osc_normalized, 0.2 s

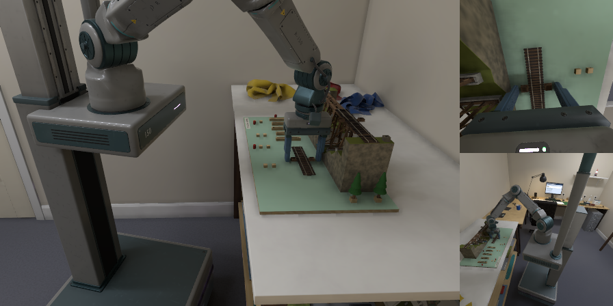R 563 41 23, 0 1 -100, -97 -26 0, 74. Base. Camera 548 -745 440, -21 86 -47, 97 23 0

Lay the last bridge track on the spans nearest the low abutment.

[0.000, 0.000, 0.000, 0.000, 0.000, 0.000, -0.07, 0.000, 0.000, 0.000]
